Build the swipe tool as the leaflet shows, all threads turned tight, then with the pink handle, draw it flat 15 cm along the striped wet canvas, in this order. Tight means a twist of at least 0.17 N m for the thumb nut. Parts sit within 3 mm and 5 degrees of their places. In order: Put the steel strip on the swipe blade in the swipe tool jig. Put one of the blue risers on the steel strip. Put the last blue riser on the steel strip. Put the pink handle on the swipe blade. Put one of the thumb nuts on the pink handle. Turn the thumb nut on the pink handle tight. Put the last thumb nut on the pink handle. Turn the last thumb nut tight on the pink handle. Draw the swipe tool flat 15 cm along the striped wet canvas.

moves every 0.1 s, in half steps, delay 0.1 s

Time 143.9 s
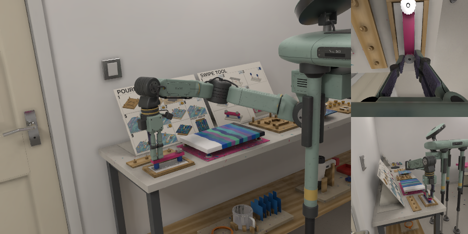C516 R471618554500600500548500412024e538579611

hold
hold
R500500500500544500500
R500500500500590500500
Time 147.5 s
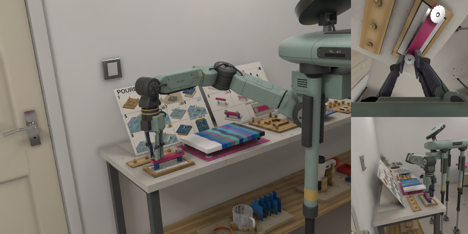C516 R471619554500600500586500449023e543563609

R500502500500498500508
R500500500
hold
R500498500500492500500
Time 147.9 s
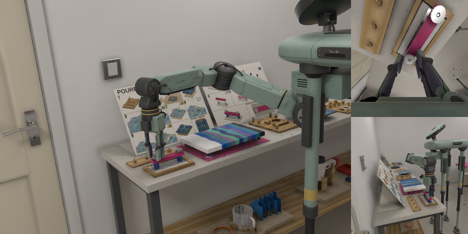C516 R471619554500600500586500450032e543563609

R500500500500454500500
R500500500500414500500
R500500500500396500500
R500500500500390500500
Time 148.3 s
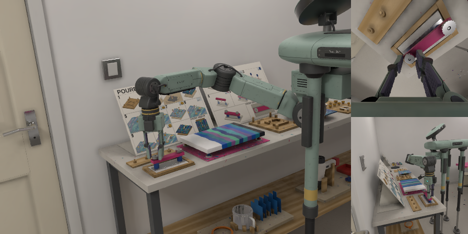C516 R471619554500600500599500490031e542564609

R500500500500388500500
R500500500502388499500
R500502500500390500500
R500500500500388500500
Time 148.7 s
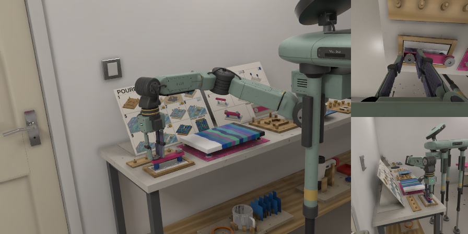C516 R471619554500600500575500566031e541568610

R500500500500390500500
R499500498500390500500
R500500500500390500500
R500500500500392500500
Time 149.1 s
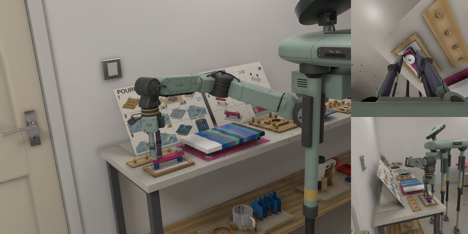C516 R471619554500600500502500600031e540571611

R500500500500392500500
R500502500500390500500
R500502500500390500500
R500500500500390500500
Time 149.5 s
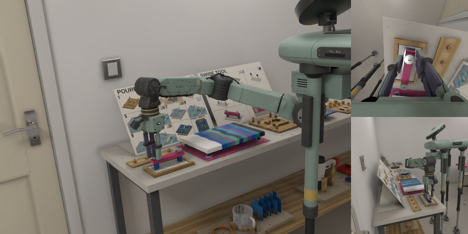C516 R471619554500600500429500570031e539574611

R500498500500392500500
R500500500500390500500
R500502500500390500500
R500500500500390500500
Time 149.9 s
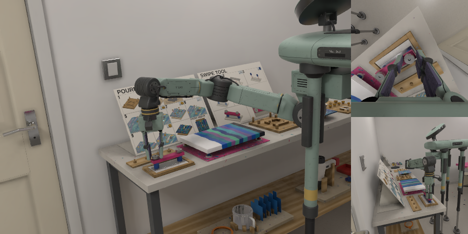C516 R471619554500600500400500496031e539576611

R500500500500392500500
R500500500500392500500
R500500500500388500500e500498500
R500500500500388500500e502490499
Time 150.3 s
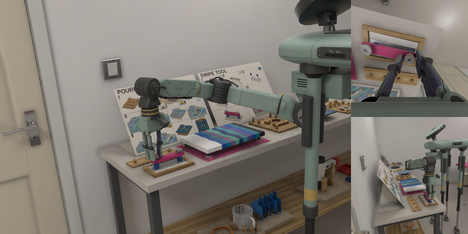C516 R471619554500600500434500425031e538578611

R500500500501388502500
R500500500500390500500
R500500500500388500500
R500500500500396500500
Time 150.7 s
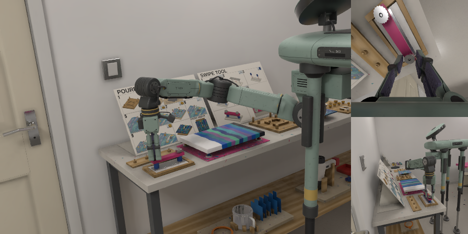C516 R471619554500600500510500401031e538578611

R500500500500436500500
R500500500500476500500
hold
R500500500500500500490
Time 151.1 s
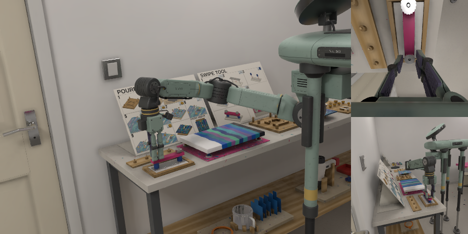C516 R471619554500600500548500412031e538579611

hold
hold
hold
R500500500500500500496
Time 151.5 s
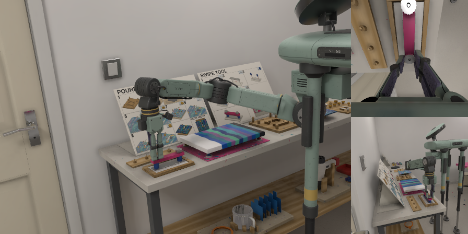C516 R471619554500600500548500412024e538579611

hold
hold
hold
R500500500500546500500
R500500500500592500500
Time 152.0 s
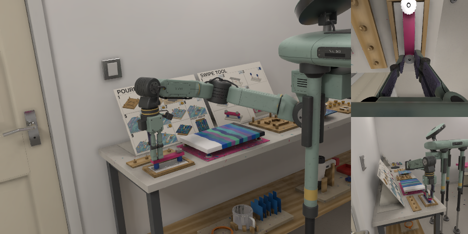C516 R471619554500600500545500411023e538579611

R500500500500608500500
R500500500500608500500
R500500500500610500500
R499500498500612500500
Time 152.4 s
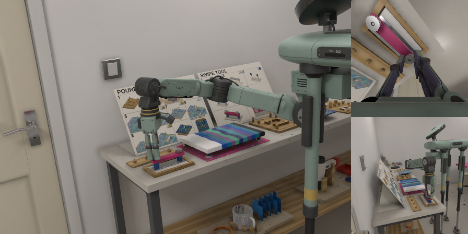C516 R471619554500600500467500406023e538577611

R499500498500612500500
R500500500500610500500
R500500500500612500500
R500500500500610500500
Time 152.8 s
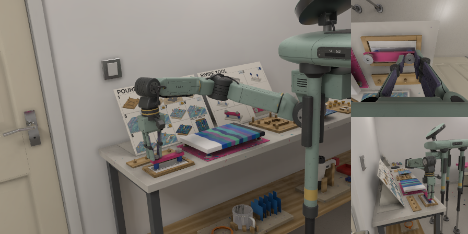C516 R471619554500600500408500460023e539575611

R500500500500610500500
R500500500500610500500
R500500500500612500500
R500500500500610500500
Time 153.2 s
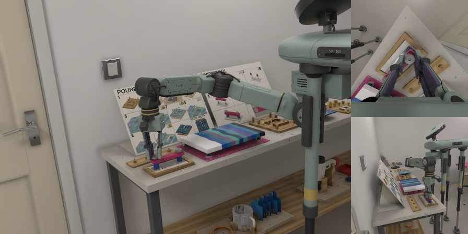C516 R471619554500600500408500540023e540572611

R500500500500610500500
R500500500500612500500
R500500500500610500500
R500500500500610500500
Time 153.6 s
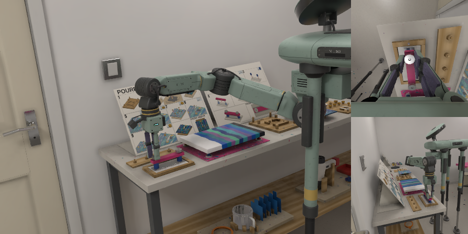C516 R471619554500600500467500594023e541569610

R500500500500610500500
R500500500500612500500
R500500500500610500500e500502500
R500500500500610500500
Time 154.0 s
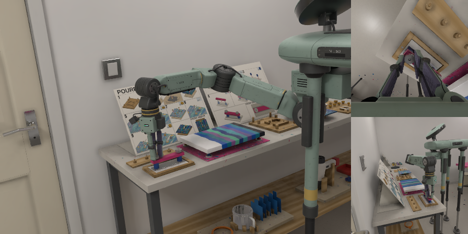C516 R471619554500600500546500589023e542565609

R501500502500610500500
R501502502500610500500e497508503
R500502500500610500500
R498500501500612500500
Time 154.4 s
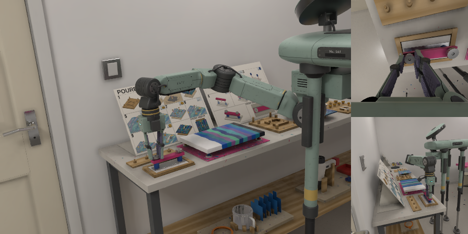C516 R471619554500600500596500527023e542565610

R500502500500610500500
R500502500500604500500
R499502498500566500500
hold
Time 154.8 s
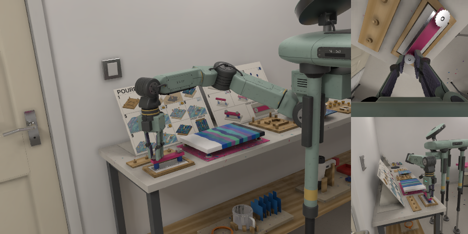C516 R471619554500600500588500453023e543563609

R500500500500504500500
hold
hold
R500500500500498500510
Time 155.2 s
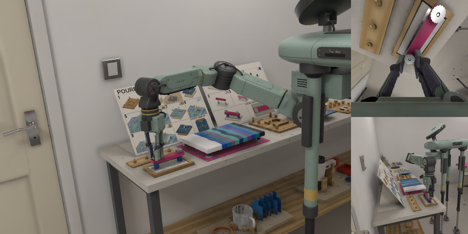C516 R471619554500600500586500449023e543562608

R500500500500500500508
R500500500500500500500
hold
R500500500500492500500
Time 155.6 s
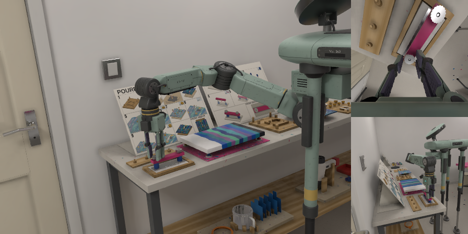C516 R471619554500600500586500449031e543562609

R500500500500454500500
R500502500500414500500
R500502500500396500500
R500500500500392500500
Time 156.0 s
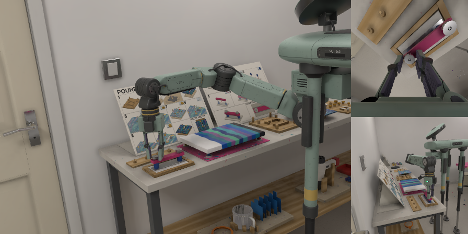C516 R471619554500600500600500490031e542564609

R500500500500390500500
R500500500500390500500
R500500500500392500500
R500500500500388500500
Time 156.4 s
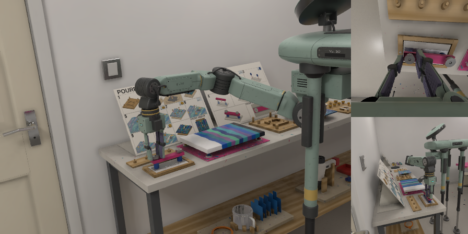C516 R471619554500600500576500565031e541568610

R500500500500388500500
R500500500500390500500
R500500500500392500500
R500500500500390500500
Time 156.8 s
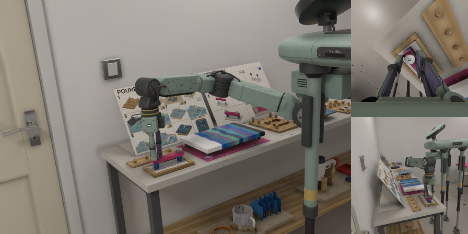C516 R471619554500600500503500600031e540571611

R499500498500392500500
R500500500500392500500
R500500500500390500500
R500500500500390500500
